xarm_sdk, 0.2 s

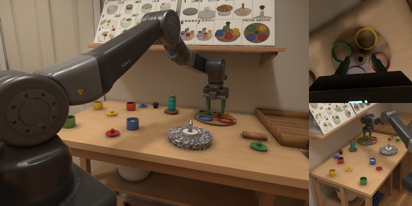R 860 -71 911, 28 0 -96, -1 -100 0, 62. Base. Camera -36 -376 1168, 76 60 -25, 62 -78 3
arm.set_servo_cartesian([859.7, -71.3, 911.5, -179.9, -16.1, -0.4])
arm.set_gripper_position(477)
base.move(0.0, 0.0, 0.0)

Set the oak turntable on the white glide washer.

arm.set_servo_cartesian([859.3, -70.8, 899.4, -179.9, -16.1, -0.4])
base.move(-0.2, 0.0, 0.0)
